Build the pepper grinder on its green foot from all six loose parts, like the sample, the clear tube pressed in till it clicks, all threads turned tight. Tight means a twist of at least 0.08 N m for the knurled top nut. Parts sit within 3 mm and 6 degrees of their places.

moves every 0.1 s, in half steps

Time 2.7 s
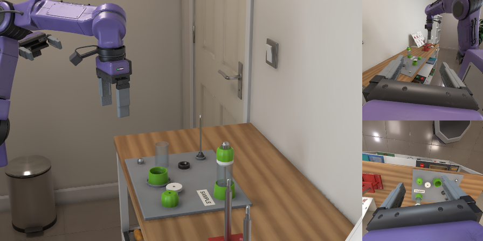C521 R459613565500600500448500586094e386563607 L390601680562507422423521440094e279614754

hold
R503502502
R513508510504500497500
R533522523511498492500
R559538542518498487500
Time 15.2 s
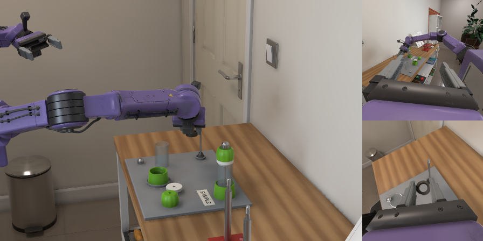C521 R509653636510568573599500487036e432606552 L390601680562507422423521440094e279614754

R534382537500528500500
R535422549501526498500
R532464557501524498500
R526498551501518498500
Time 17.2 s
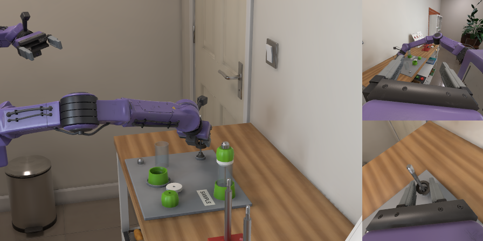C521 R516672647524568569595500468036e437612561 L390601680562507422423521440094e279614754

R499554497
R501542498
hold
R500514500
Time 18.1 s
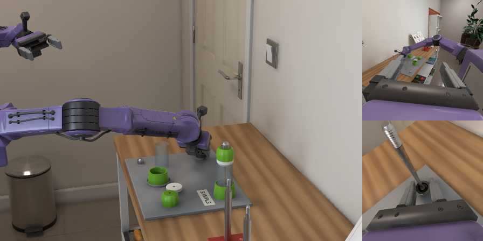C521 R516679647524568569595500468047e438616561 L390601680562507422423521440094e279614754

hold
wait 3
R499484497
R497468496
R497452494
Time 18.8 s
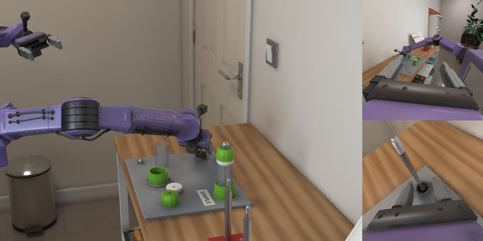C521 R516676647524568570595500468049e438616561 L390601680562507422423521440094e279614754

R495446493
R497452494499500502500
R498462495
R499476497
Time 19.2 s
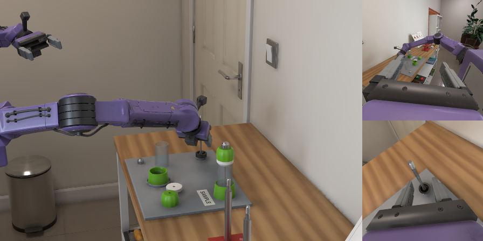C521 R516669646524568569595500468049e437613560 L390601680562507422423521440094e279614754

hold
hold
hold
R500500500500500500460
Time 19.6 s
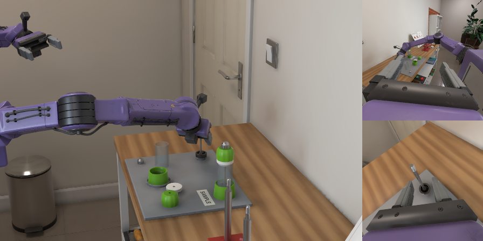C521 R516668646524568569595500468049e437612559 L390601680562507422423521440094e279614754

R500500500500500500460
R500500500500500500460
hold
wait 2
R501482498
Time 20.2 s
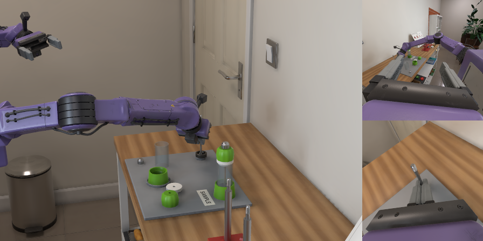C521 R516668646523568569595500468005e437612559 L390601680562507422423521440094e279614754

R501464498
R500442500
R500432500
R497438501
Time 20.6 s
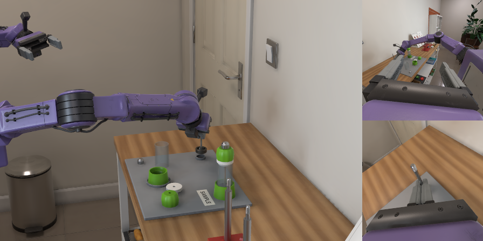C521 R516662646524568569595500468005e436609559 L390601680562507422423521440094e279614754

R500450500
R500470500
hold
hold
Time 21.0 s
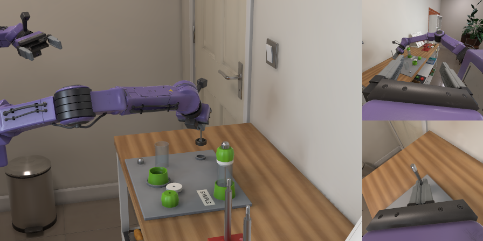C521 R516656646524568569595500468005e435607559 L390601680562507422423521440094e279614754

hold
hold
R496478495500506500500
R488458489500514500500
R460442469500526500500e455446445
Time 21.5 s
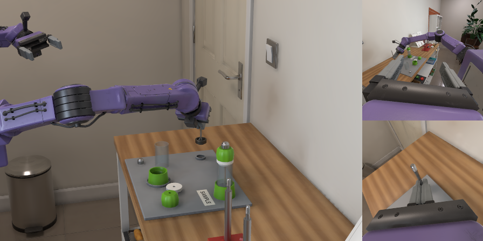C521 R516654645525568569594500466005e434606558 L390601680562507422423521440094e279614754

R428442449500536500500e430434416
R397452429500540500500e407432396
R383466422502540501500e394440393
R395480430502534501500e403454414
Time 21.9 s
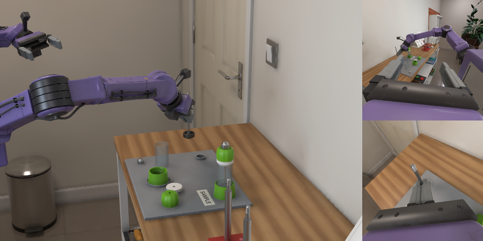C521 R504646637538568562586499448005e423596545 L390601680562507422423521440094e279614754

R412492449501524503500e436512417
R435494461501518503500e470582415
R448494466499516502500e493630418
R458492465500518500500e500642434
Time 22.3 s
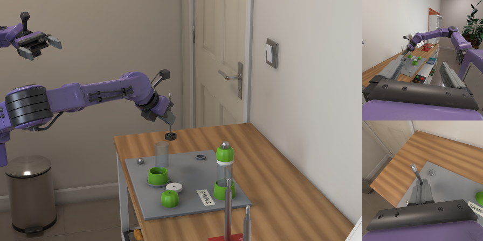C521 R492645630544568559580500440005e415602532 L389601680562507422423521440094e279614754

R449494456500524500500e494662442
R428502444500532500500e482688454
R424520439500538500500e471680461
R437542444501540498500e466642474
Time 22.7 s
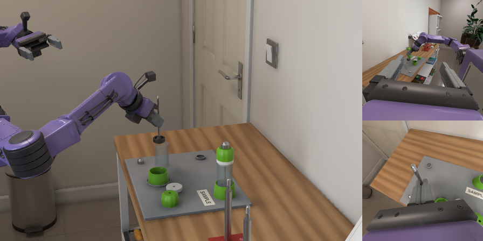C521 R482645623551568552571500429005e413628524 L390601680562507422423521440094e279614754

R462556458500536500500e471584486
R481558473500528500500e476540489
R494544485498518499500
R497528494498510499500
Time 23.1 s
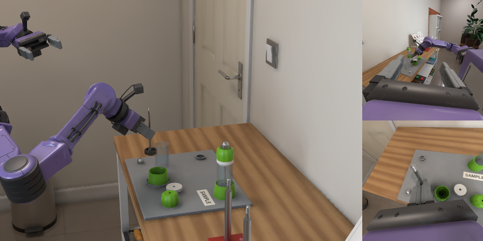C521 R477653618559568543559501419005e409638522 L390601680562507422423521440094e279614754

R499512497
hold
hold
hold
hold
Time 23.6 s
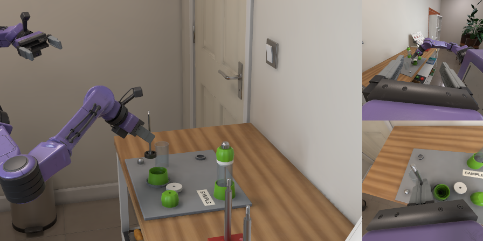C521 R477654618560568542557500418005e409638522 L390601680562507422423521440094e279614754

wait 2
R508496482
R516494463e480524491
R529490436
R535494421
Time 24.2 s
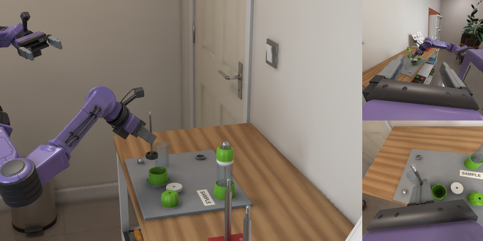C521 R479654614560568542557500418005e407641521 L390601680562507422423521440094e279614754

R532508426
R522526448
R512538470
R504540489
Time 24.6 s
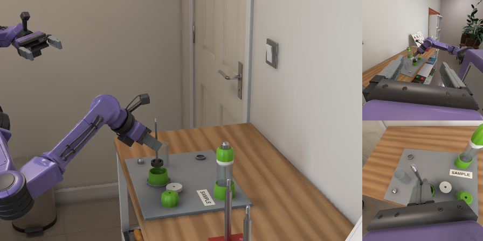C521 R483656605560568542557500418005e402648519 L390601679562507422423521440094e279614754

R502538497
R500534500
R500534500
R498532499
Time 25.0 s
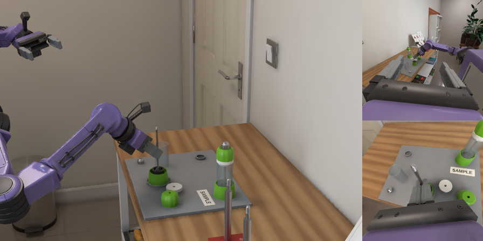C521 R483661604560568542557500418005e400650519 L390601680562507422423521440094e279614754

R498530499
R498526499
hold
R500510500
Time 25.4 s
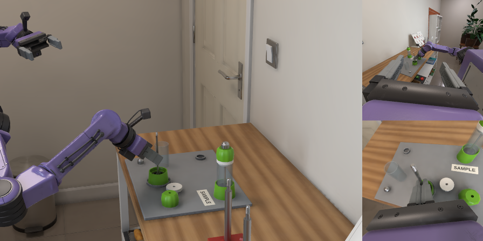C521 R483666604560568542557500418005e398652519 L390601680562507422423521440094e279614754

hold
hold
hold
hold
R500500500500500500540
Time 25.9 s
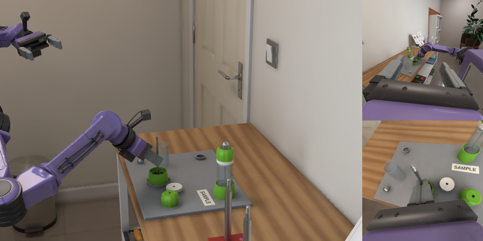C521 R483667604560568542557500418005e398652519 L390601680562507422423521440094e279614754

R500500500500500500540
R500500500500500500533
hold
hold
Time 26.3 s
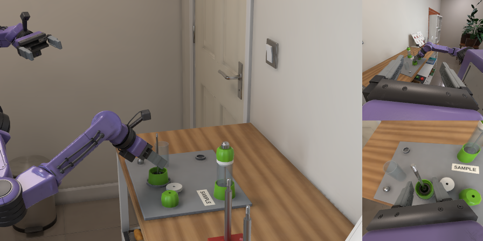C521 R483667604560568542557500418050e398652519 L390601680562507422423521440094e279614754

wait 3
R500480500500500500503
R500458500500500500507
R500422500
R499394502499500502505
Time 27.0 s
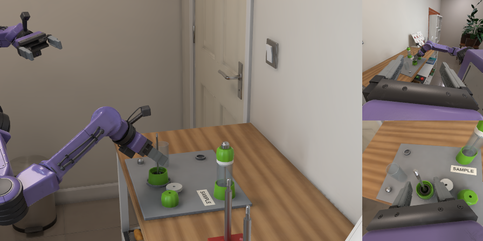C521 R483662604560568542557500418057e399650519 L390601680562507422423521440094e279614754

R500370504
R499366513
R504390543
R506430579499498502500
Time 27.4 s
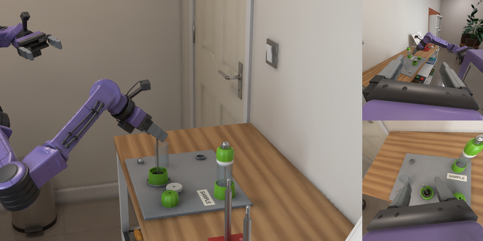C521 R483644606560569541557500418062e406640520 L390601680562507422423521440094e279614754

R511480609
R513520624499500502503
R511556620499500502500
R510576606
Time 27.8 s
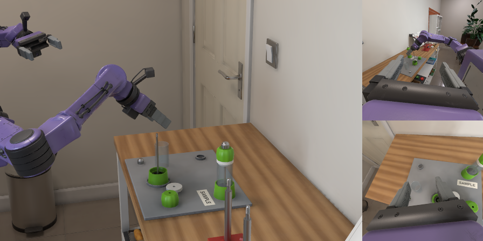C521 R485642622559570541557500418065e416621526 L390601680562507422423521440094e279614754

R505588578
R504588550
R502574526e516502516
R499558511e510512508
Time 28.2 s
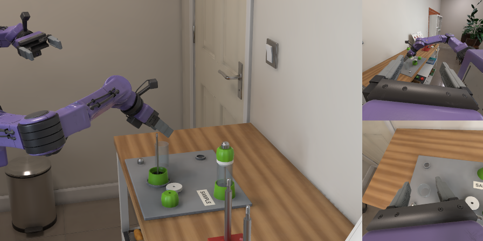C521 R486655632559570541557500418065e421615533 L390601680562507422423521440094e279614754

R498536503500498500500e504514500
hold
hold
hold
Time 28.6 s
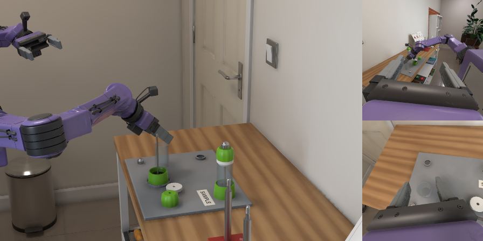C521 R486659633558570541558500418065e422616533 L390601680562507422423521440094e279614754

hold
hold
R500516500
R500534500
R500554500
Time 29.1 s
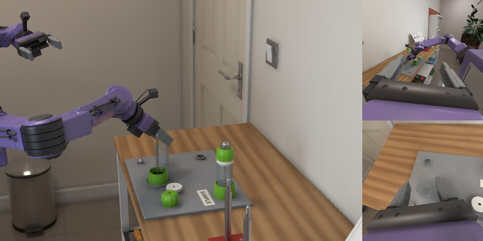C521 R486662633558570541558500418065e422617533 L390601680562507422423521440094e279614754

R500562500
R500556500
R500544500
R498528499
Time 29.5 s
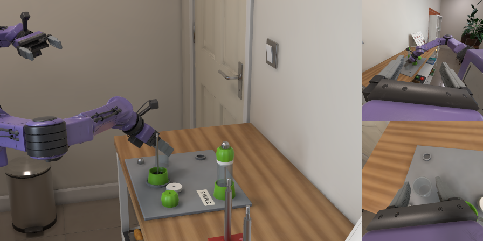C521 R486670633558570541558500418065e423618533 L390601680562507422423521440094e279614754

hold
hold
hold
hold
R500500500500500500460
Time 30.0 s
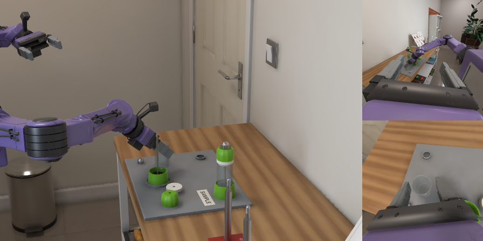C521 R486671632558570541558500418065e423618533 L390601680562507422423521440094e279614754

R500500500500500500460
R500500500500500500460
R500502500500500500490
R500502500502500501490
R500502500501500503490
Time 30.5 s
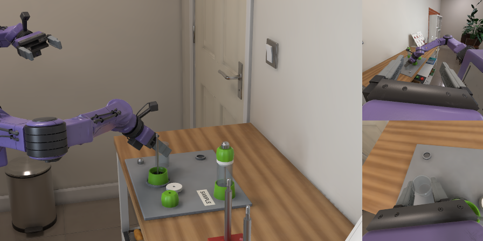C521 R486671633559570541558500418044e423618533 L390601680562507422423521440094e279614754

hold
hold
R500502500500500500500
hold
hold
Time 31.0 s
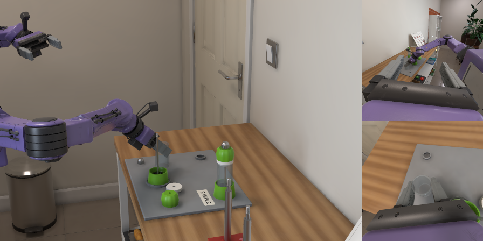C521 R486671633558570541558500418044e423618533 L390601680562507422423521440094e279614754

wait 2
R502482497
R500460491
R499426477
R495400463500502500500
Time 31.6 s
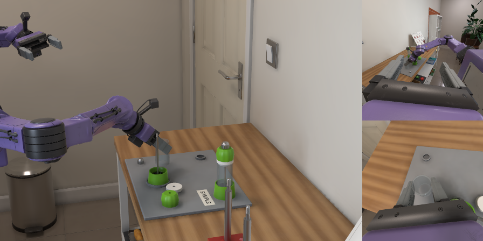C521 R486667631558570541558500418044e421619532 L390601680562507422423521440094e279614754

R495380451
R494370444
R495368443
R497374443
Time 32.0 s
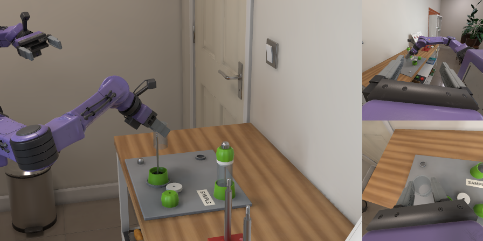C521 R486651625559570541557500418044e416622527 L390601680562507422423521440094e279614754

R496386450
R496402457
R498426467
R497446476
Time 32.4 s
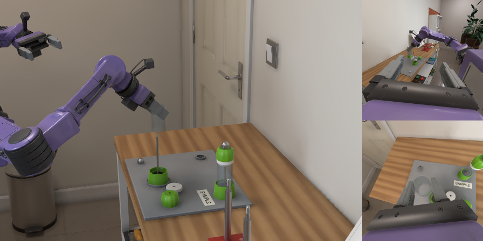C521 R485633617558570541557500418044e414623525 L390601680562507422423521440094e279614754

R499468486
hold
hold
hold
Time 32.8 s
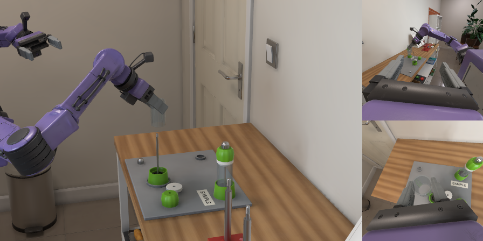C521 R485629615559570541557500418044e414622525 L390601680562507422423521440094e279614754

hold
R498498483
R497498464
R496500445
R496506436
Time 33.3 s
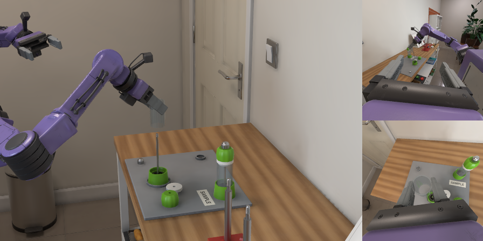C521 R484629611559570541557500418044e413626524 L390601680562507422423521440094e279614754

R497526448500502500500
R498550467
R499582486e472552484
R500606496
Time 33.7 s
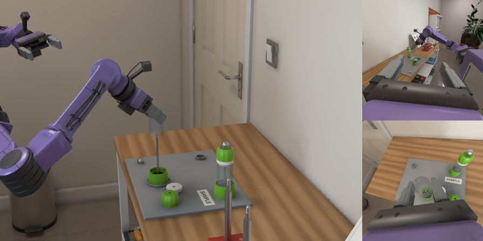C521 R484634605559570541557500418044e409635521 L390601680562507422423521440094e279614754

R501618498
R501616498
R498600499
R497582501
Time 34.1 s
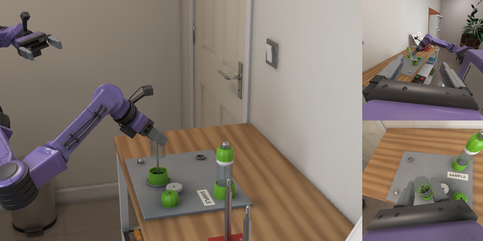C521 R484652605559570540557500417044e405642519 L390601680562507422423521440094e279614754

R497562501
R497548501
R500538500
R500536500
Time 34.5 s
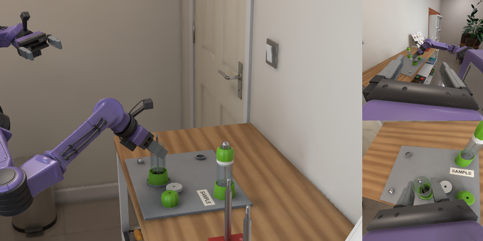C521 R484660605559570540556500417044e402645519 L390601680562507422423521440094e279614754

R502534501
R503532499499500502500
R504530500
R504530500500500504500
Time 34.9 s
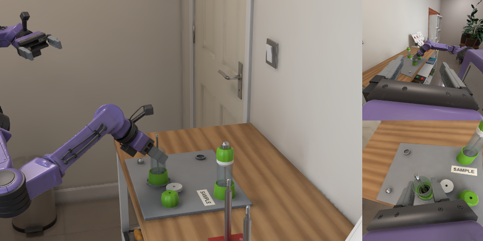C521 R484664605559570540557500418044e401646519 L389601680562507422423521440094e279614754

R504532500
hold
hold
hold
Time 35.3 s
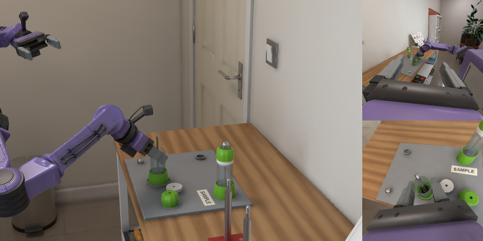C521 R484664605559570540557500418044e401646519 L389601680562507422423521440094e279614754

hold
R504520500500500504500
R503510499
R501500498501500503500
R500494500
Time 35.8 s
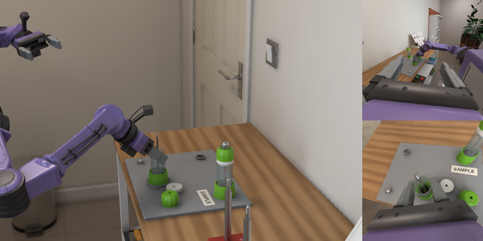C521 R484664605559570541557500418044e401646519 L389601680562507422423521440094e279614754

R500492500500500500500
hold
hold
hold
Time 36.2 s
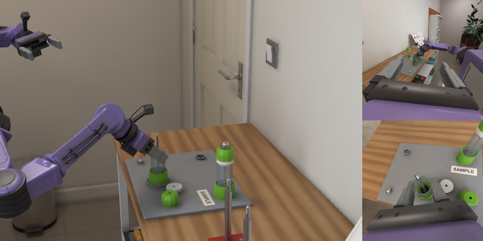C521 R484663605559570540557500418044e401646519 L390601680562507422423521440094e279614754

hold
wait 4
R498502499
R498506499
hold
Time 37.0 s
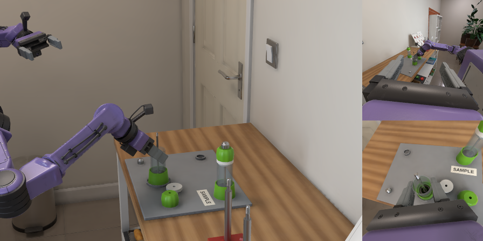C521 R484663605559570540557500418044e401646519 L390601680562507422423521440094e279614754

R500504500500500500516
hold
hold
hold
hold
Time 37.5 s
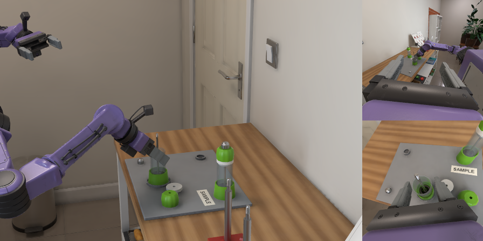C521 R484664605559570540557500418060e401646519 L390601680562507422423521440094e279614754

hold
R480500487
R464496473500494500503
R455478457499476502500
R463456447497454501500
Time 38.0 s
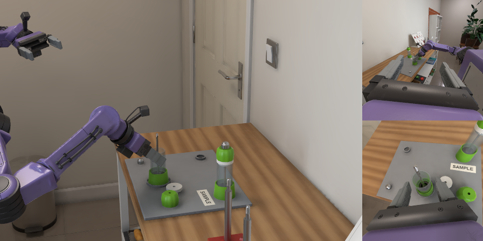C521 R481663602558570542559500419063e397650518 L390601680562507422423521440094e279614754

R491436454496432503500
R518424467496418503500
R543416480496410503500
R553410486496408503500
